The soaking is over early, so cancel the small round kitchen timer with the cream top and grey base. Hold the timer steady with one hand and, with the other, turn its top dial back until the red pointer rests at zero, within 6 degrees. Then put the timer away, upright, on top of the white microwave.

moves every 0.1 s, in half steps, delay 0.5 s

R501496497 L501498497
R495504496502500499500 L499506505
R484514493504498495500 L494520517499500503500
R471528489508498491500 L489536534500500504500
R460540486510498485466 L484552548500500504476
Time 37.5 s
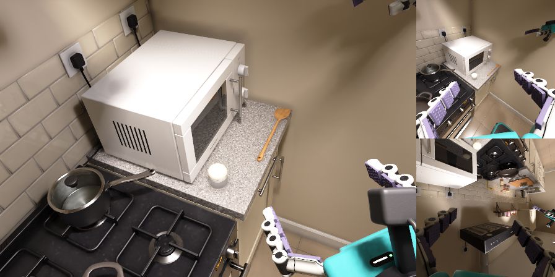C546 R584581428411532468525478406116e655535345 L527582305489538592591468525116e639537257

R449552483514498480500 L478566561500500507500
R440562479516496479500 L475578572500500507500
R432570479518496476500 L472586580501500509500
R428574479520496475500 L472590583499500510500
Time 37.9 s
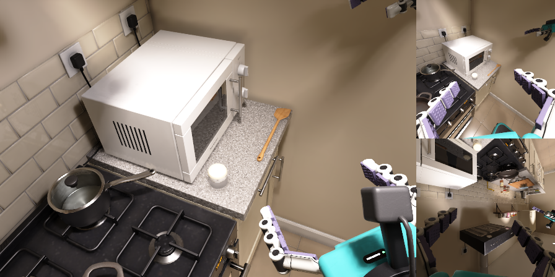C546 R581584427412535468526479406116e655535346 L526585308488538592592469525116e637537256

R428576479520496475500 L472592583499500510500
R428576479520496475500 L473592582499498510500
R429578481520496475500 L473594582499498510500
R427578482520496475500 L474594584498500508500
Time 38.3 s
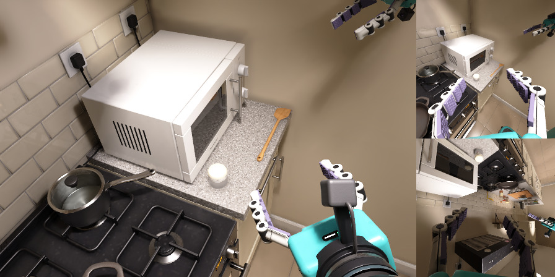C546 R571595424418548470526485405082e653536346 L522598321487537592593473524092e627535254

R427578482520496475500 L472594583498500508500
R427578482520498475500 L472594583498500508500
R429578481520496475500 L472594583499500510500
R430578483522496474500 L473594582499500510500
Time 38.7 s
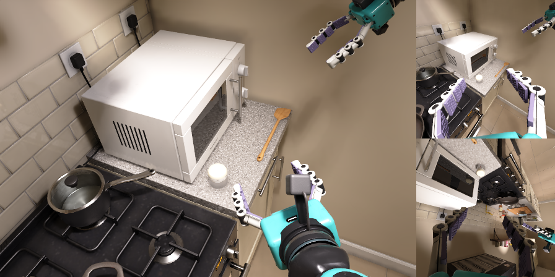C546 R556611421428565475527493404082e650536348 L516617338484537592595479524092e609535257

R431578484522496474500 L475594581498500508500
R429580485520496475500 L474596579498500508500
R429580485520496475500 L474596579498500508500
R430580487520496475500 L474598579498500508500
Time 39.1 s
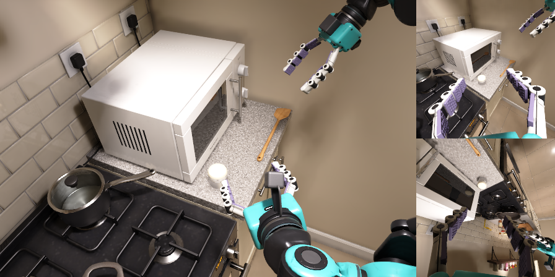C546 R543625418440578482529500404082e644537352 L510634353483536592596484524092e588541266

R433580488520496475500 L476598578498500508500
R434582490520496475500 L475598577499500510500
R438582492518496476500 L476598574499500510500
R441580494518496476500 L479600572499500510500
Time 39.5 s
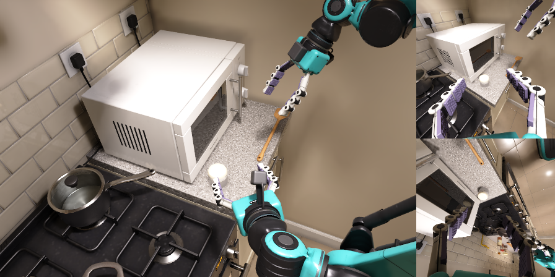C546 R530640416454588491531506405082e633541357 L505651367481535592596489524092e571552279

R448574498518496478500 L481594564498500508500
R456564500515498482500 L485586555498500508500
R469552502512498484500 L489570541
R477542504509498488500 L494556529
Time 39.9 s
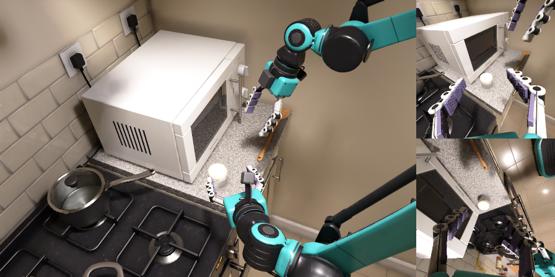C546 R520653415466594499535512407082e619548361 L501667380479535592597494524092e560568292

R485526502507498492500 L496536516499500503500
R493512500 L500518507
hold
hold
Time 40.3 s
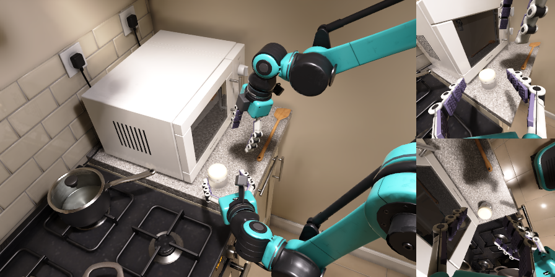C546 R511666415478597507538515409082e606556364 L498683390478534591597499524092e554583301

hold
hold
hold
hold
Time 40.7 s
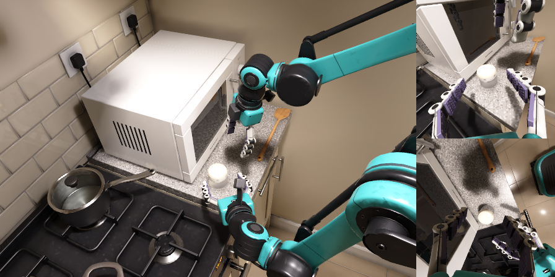C546 R509670415482598510540516410082e602560364 L497688393477534591597500524092e553588304

R503494498 L501494497
L501492497
R502494496
hold
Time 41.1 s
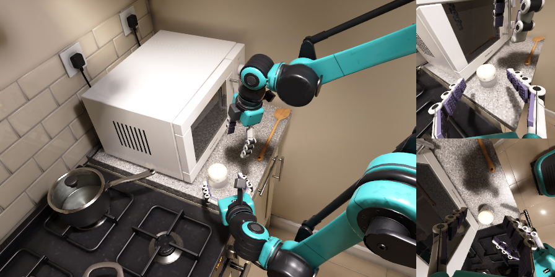C546 R509670415482598510540516410082e602560364 L497688393477534591597500524092e553588304

hold
hold
R502496499 L500514507
L497532518500498500500
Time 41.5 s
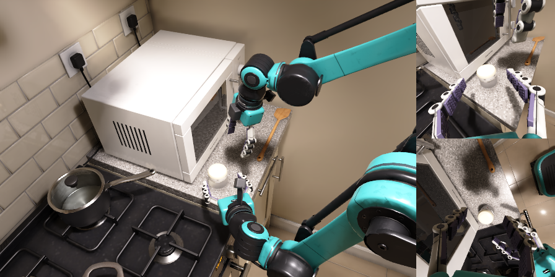C546 R509670415482598510539516410082e603559364 L497688392477534591597500524092e553588303

L492552535
L489564545
L488562551
L489554550
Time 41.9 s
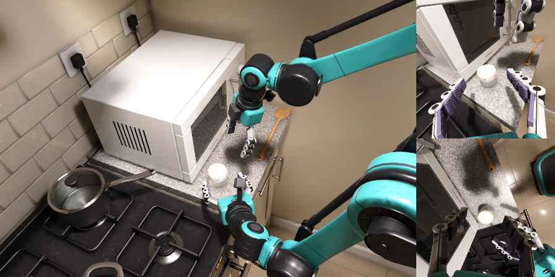C546 R509669415482598510539516410082e603559364 L497688393477534591597500524092e553588304

L490538543
L492524535
hold
L500502507
